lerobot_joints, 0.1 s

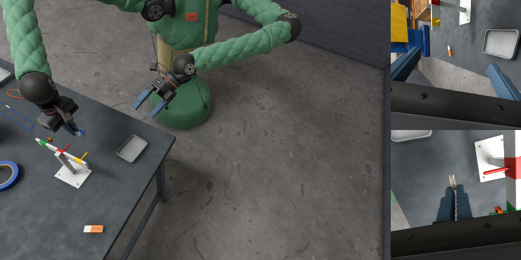R joints -4 119 -8 92 127 -70 137, 651 -757 155, 13 12 -98, 62 -78 -2, 5. L joints 103 -4 -91 85 77 -32 -60, 704 -508 213, 25 -83 -50, -15 48 -87, 110. Torso joints 504. Camera 1211 -635 904, -44 31 -84, 44 89 9
{"right_j1.pos": -4.0, "right_j2.pos": 119.0, "right_j3.pos": -8.4, "right_j4.pos": 91.6, "right_j5.pos": 126.6, "right_j6.pos": -70.3, "right_j7.pos": 136.9, "right_grip.pos": 5, "left_j1.pos": 102.8, "left_j2.pos": -3.7, "left_j3.pos": -91.0, "left_j4.pos": 85.1, "left_j5.pos": 76.9, "left_j6.pos": -32.5, "left_j7.pos": -60.0, "left_grip.pos": 100, "t1.pos": 504.1}

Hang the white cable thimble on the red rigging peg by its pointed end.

{"right_j1.pos": -4.1, "right_j2.pos": 118.9, "right_j3.pos": -8.4, "right_j4.pos": 91.5, "right_j5.pos": 125.9, "right_j6.pos": -69.5, "right_j7.pos": 136.4, "right_grip.pos": 0, "left_j1.pos": 103.0, "left_j2.pos": -3.7, "left_j3.pos": -90.9, "left_j4.pos": 85.3, "left_j5.pos": 76.7, "left_j6.pos": -32.5, "left_j7.pos": -59.6, "left_grip.pos": 100, "t1.pos": 503.5}
